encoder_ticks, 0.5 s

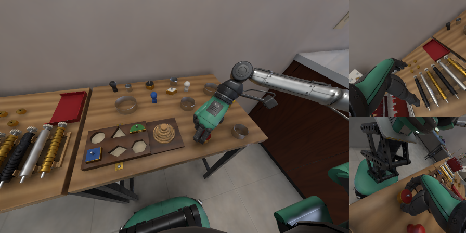R joints 85 78 -79 123 120 -79 -79, 345 -205 35, 1 0 -100, -50 87 0, 39, tips 15 20 124, 24 74 125, 6 75 125, -10 40 60, -21 40 54. L joints 115 105 -74 113 93 -81 9, 417 473 228, 0 0 -100, -100 0 0, 96, tips 15 12 123, 21 -106 124, 4 -106 125, -13 -107 122, -28 -104 102. Torso joints 178. Base. Camera 171 -23 396, 60 -21 -77, -26 -96 6
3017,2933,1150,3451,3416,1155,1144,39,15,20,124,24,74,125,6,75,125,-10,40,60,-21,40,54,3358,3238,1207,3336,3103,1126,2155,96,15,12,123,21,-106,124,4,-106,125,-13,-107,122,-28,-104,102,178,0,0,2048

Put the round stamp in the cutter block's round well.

3114,2811,1162,3473,3397,1235,1452,25,16,33,122,24,67,124,6,68,124,-11,42,57,-21,42,51,3358,3238,1208,3336,3103,1126,2155,96,15,12,123,21,-106,124,4,-106,125,-13,-107,122,-28,-104,102,178,0,0,2048
